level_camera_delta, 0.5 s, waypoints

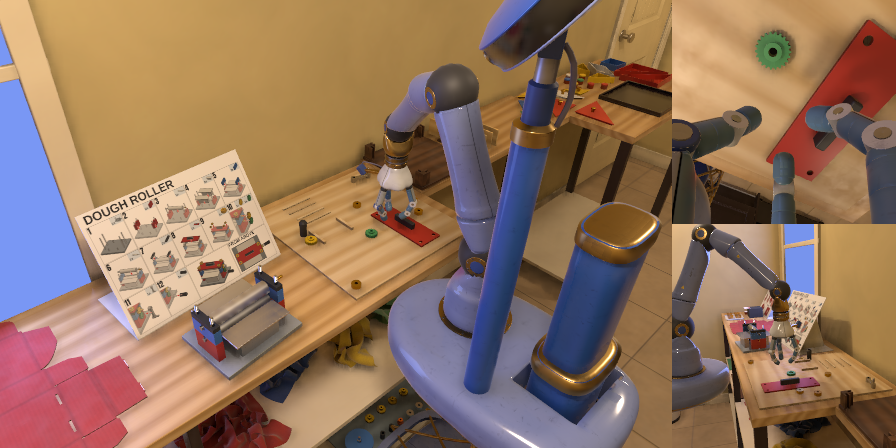R 144 821 1208, -2 100 0, 75 1 66, 39, tips 0 -28 146, 24 14 147, -24 13 146. Base. Camera 909, 0 58 82, 100 1 0

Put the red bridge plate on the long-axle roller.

R548514550500501498501t500500500i500499500m499500500 B500500500
